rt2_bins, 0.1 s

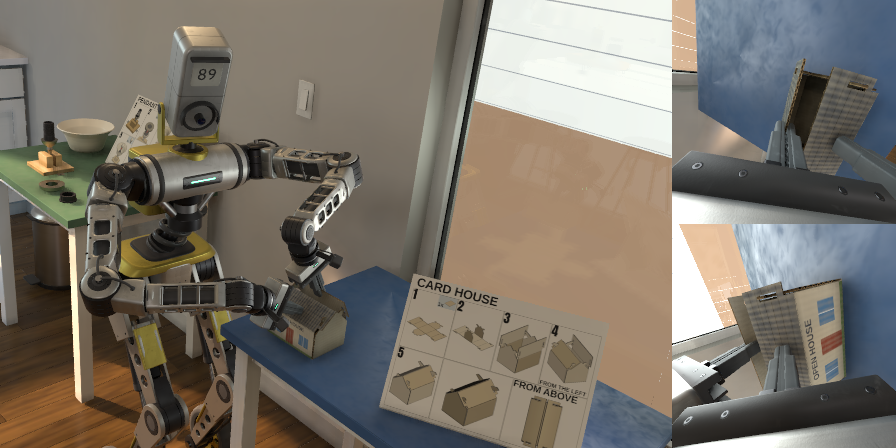R 454 44 883, -4 89 -46, 3 -46 -89, 0. L 449 117 911, -2 46 -89, 5 -88 -46, 2. Base. Camera 1525 -984 1747, -63 67 -39, 69 72 11

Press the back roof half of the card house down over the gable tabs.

0 128 128 128 128 128 128 255 128 128 128 128 127 128 255 128 128 128
